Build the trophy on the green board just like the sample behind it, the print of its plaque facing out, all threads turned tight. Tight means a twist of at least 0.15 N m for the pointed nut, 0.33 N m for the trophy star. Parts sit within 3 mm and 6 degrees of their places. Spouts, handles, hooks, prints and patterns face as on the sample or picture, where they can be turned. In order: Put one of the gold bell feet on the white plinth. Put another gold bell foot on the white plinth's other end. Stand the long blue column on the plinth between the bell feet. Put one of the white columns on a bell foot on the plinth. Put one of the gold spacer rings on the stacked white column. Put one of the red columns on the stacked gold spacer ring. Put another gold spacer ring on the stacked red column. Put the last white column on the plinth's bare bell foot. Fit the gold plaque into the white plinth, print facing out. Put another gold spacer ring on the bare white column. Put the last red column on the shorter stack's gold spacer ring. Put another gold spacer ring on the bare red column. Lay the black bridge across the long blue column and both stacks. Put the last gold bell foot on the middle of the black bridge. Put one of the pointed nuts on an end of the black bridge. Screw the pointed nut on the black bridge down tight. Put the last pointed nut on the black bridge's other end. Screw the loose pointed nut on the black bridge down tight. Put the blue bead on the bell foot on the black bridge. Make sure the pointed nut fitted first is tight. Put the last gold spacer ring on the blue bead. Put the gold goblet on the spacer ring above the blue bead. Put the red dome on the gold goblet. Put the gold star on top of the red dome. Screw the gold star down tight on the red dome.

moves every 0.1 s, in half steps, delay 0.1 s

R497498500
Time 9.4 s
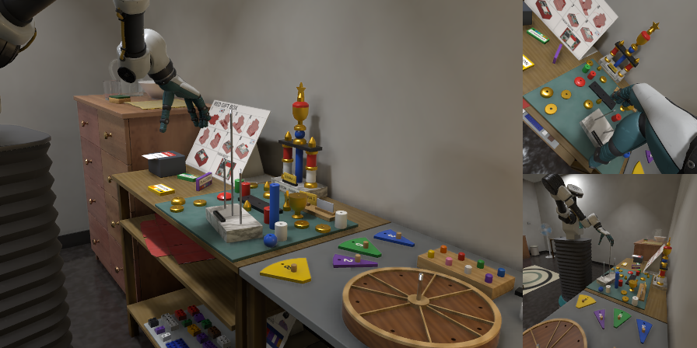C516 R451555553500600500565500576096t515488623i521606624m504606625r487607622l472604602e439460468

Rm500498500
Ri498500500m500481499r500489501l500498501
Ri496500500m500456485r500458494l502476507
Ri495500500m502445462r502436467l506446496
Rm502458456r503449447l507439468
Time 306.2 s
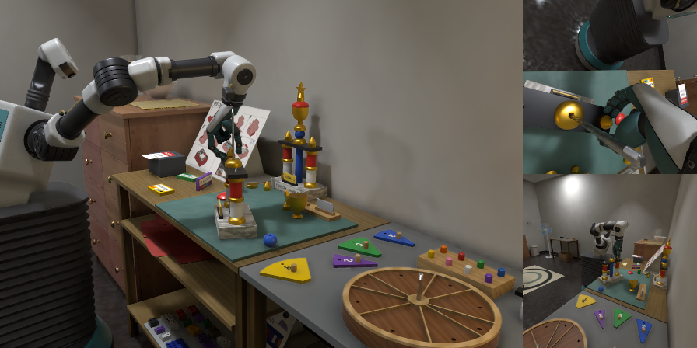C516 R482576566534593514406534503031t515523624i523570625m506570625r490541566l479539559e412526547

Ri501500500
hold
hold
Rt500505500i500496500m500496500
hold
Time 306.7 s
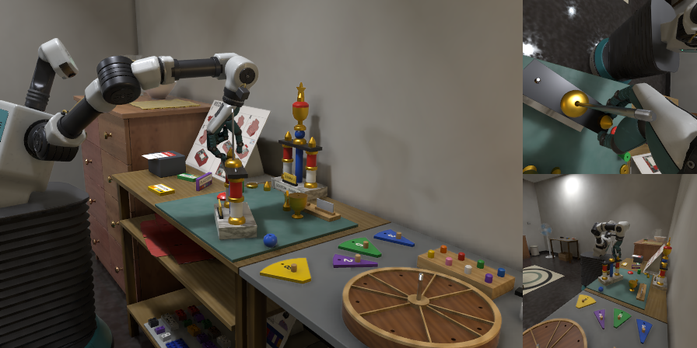C516 R483576566531593519406534490030t515524624i524569625m506569625r490541566l479539559e413525548

Ri500496500m500496500
Rt500504500i500496500m500496500
Rt500504500i500496500m500496500
Ri500501500m500496500
Rt500504500m500501500
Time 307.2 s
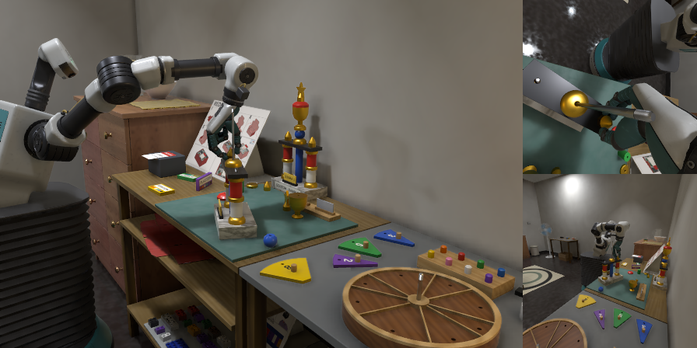C516 R482576566531593519406534490019t515530624i524566625m506564625r490541566l479539559e413525548

Rt500503499i499497499m500499499
Rt501507498i499494499m500496498r500500498l500501498
Rt500504499i500495500m500496499r500500497l501500497
Rt501505499m500496499l501500497
Rt501506498i499496499m500495499r500500497l501501498
R496498502500508500500t501507498r500500497l501500498
R496498502500528500500i499496498l500500498
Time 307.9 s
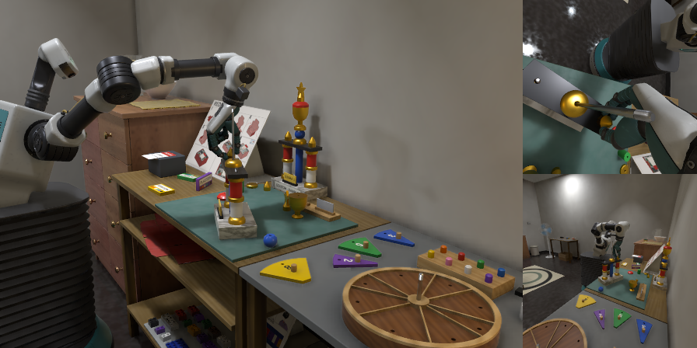C516 R482576566531593519406534490017t515531624i524564626m506564625r490541562l479540556e413525548

R496498504501554499500t501508498r500500497l500500498
R496498504500574497500i499495499m500495498l500500498
R497498506499586499500t501510497r500501497l500501498
R497498506500588500500t500511497i499494499m500494498l500501498
R500498506500584500500m500494497
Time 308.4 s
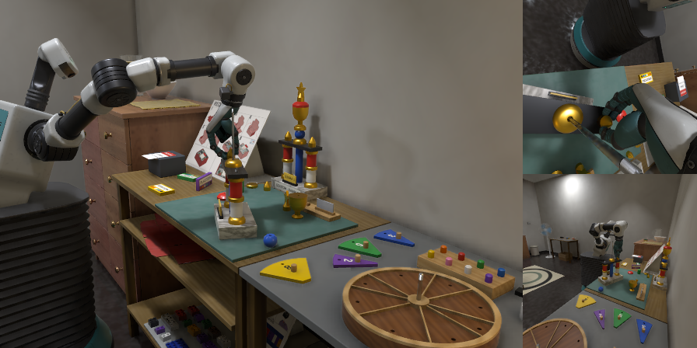C516 R482576566537593499414534539017t516532624i524564625m506564625r490541558l479540553e410528541

R500498506501578499500r499501499l500501499
R502498504501574499500
R502498504501572499500
R503498503499570499500t500510497r500501499l500501499
R503498503499568499500
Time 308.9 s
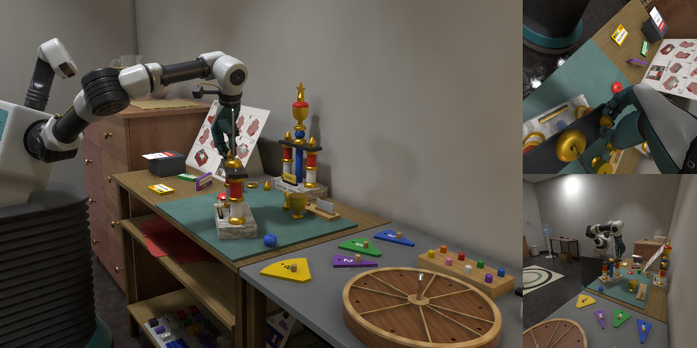C516 R483576567529593478455534583017t516532624i524565626m506564625r490542557l478541551e408533533

R503498503499568499500
R503498500500570497500
R503498500500572497500
R506498500499574499500
R506498500500578500500
